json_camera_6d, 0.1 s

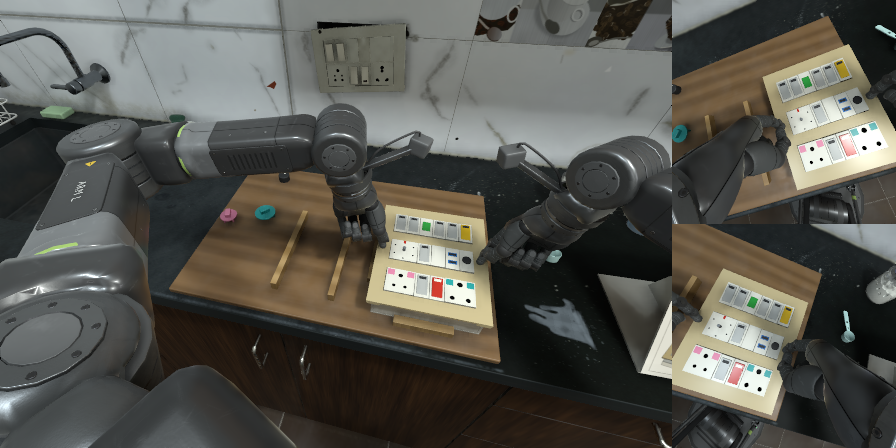R 251 83 521, -39 86 32, 32 -20 93, 0, tips 33 78 95, 29 110 122, 5 40 64, -10 38 59, -22 38 55. L 69 53 555, 20 96 21, -9 23 -97, 0, tips 33 -78 95, 29 -109 122, 6 -40 64, -10 -37 59, -22 -37 55. Base. Head 38 44. Camera 539, -2 -70 -72
{"right": {"position": [0.251, 0.083, 0.521], "rotation": [-0.864, -0.465, 0.195, 0.317, -0.200, 0.927], "gripper": 0.000, "thumb": [0.033, 0.078, 0.095], "index": [0.029, 0.110, 0.122], "middle": [0.005, 0.040, 0.064], "ring": [-0.010, 0.038, 0.059], "little": [-0.022, 0.038, 0.055]}, "left": {"position": [0.069, 0.053, 0.555], "rotation": [0.975, -0.175, -0.136, -0.093, 0.232, -0.968], "gripper": 0.000, "thumb": [0.033, -0.078, 0.095], "index": [0.029, -0.109, 0.122], "middle": [0.006, -0.040, 0.064], "ring": [-0.010, -0.037, 0.059], "little": [-0.022, -0.037, 0.055]}, "base": [0.000, 0.000, 0.000], "head": [0.662, 0.775]}

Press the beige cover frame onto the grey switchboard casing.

{"right": {"position": [0.252, 0.088, 0.524], "rotation": [-0.863, -0.465, 0.196, 0.318, -0.200, 0.927], "gripper": 0.000, "thumb": [0.033, 0.078, 0.095], "index": [0.029, 0.111, 0.121], "middle": [0.005, 0.040, 0.065], "ring": [-0.010, 0.038, 0.059], "little": [-0.022, 0.038, 0.055]}, "left": {"position": [0.068, 0.059, 0.559], "rotation": [0.975, -0.174, -0.135, -0.093, 0.231, -0.968], "gripper": 0.000, "thumb": [0.033, -0.078, 0.094], "index": [0.029, -0.110, 0.122], "middle": [0.006, -0.040, 0.064], "ring": [-0.010, -0.038, 0.059], "little": [-0.021, -0.037, 0.055]}, "base": [0.000, 0.000, 0.000], "head": [0.661, 0.775]}
